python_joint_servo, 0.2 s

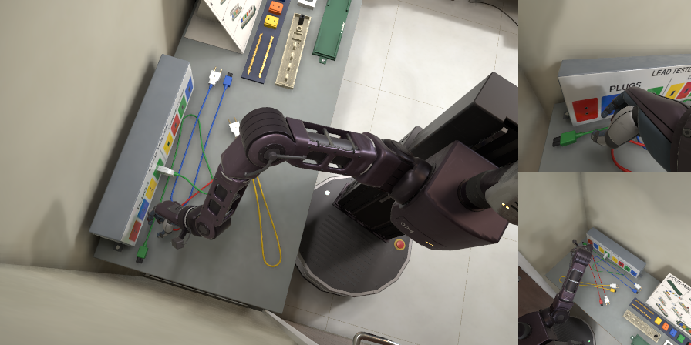R joints -42 133 -9 102 -130 48 7, 478 -525 893, 59 -16 -80, -27 -96 -1, 15, tips 13 20 104, 13 59 106, 5 37 62, -8 34 55, -18 32 50. Torso joints 589. Base. Camera 474 -284 1915, -26 -11 -96, -59 80 6
arm.servo_j([-0.725, 2.324, -0.161, 1.781, -2.271, 0.838, 0.124])
arm.gripper.move(0.015)
arm.move_thumb(0.013, 0.020, 0.104)
arm.move_index(0.013, 0.059, 0.106)
arm.move_middle(0.005, 0.037, 0.062)
arm.move_ring(-0.008, 0.034, 0.055)
arm.move_little(-0.018, 0.032, 0.050)
torso.move(0.589)
base.move(0.000, 0.000, 0.000)

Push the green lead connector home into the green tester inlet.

arm.servo_j([-0.846, 2.316, -0.067, 1.701, -2.298, 0.867, 0.073])
arm.move_index(0.012, 0.059, 0.105)
arm.move_middle(0.005, 0.037, 0.063)
arm.move_ring(-0.009, 0.034, 0.055)
arm.move_little(-0.017, 0.033, 0.049)
torso.move(0.590)
